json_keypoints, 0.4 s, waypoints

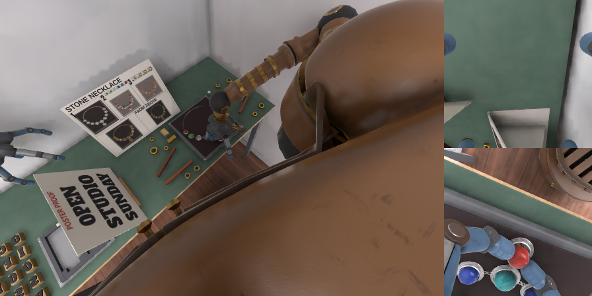R 401 -277 36, 0 0 -100, 26 97 0, 18, tips 0 -19 163, 123 0 174, 0 19 163, -122 0 174. L 737 417 168, 2 -20 -98, 68 72 -13, 190, tips 0 105 179, 105 0 179, 0 -105 179, -105 0 179. Base. Camera 83 -36 812, 31 -25 -92, -61 -79 0
{"right": {"points": [400.8, -276.9, 155.9, 395.8, -295.3, 36.0, 405.6, -258.6, 35.9], "thumb": [0.0, -18.8, 163.0], "index": [122.5, -0.1, 173.9], "middle": [-0.2, 18.7, 162.5], "ring": [-122.0, 0.1, 174.0]}, "left": {"points": [734.7, 442.0, 285.0, 809.1, 493.0, 153.4, 665.5, 342.0, 181.7], "thumb": [0.0, 105.0, 179.0], "index": [104.9, 0.0, 178.8], "middle": [0.0, -104.9, 178.8], "ring": [-104.9, 0.0, 178.8]}, "base": [0.0, 0.0, 0.000]}

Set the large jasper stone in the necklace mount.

{"right": {"points": [400.9, -276.2, 152.6, 397.9, -287.0, 32.6, 403.7, -265.3, 32.6], "thumb": [0.0, -16.8, 161.9], "index": [131.3, 0.0, 169.4], "middle": [-0.1, 15.3, 160.3], "ring": [-130.9, 0.1, 168.6]}, "left": {"points": [734.7, 442.0, 285.0, 808.9, 493.0, 153.4, 665.5, 342.1, 181.6], "thumb": [0.0, 105.1, 179.0], "index": [104.8, 0.0, 179.3], "middle": [0.0, -104.8, 179.3], "ring": [-104.8, 0.0, 179.3]}, "base": [0.0, 0.1, 0.000]}
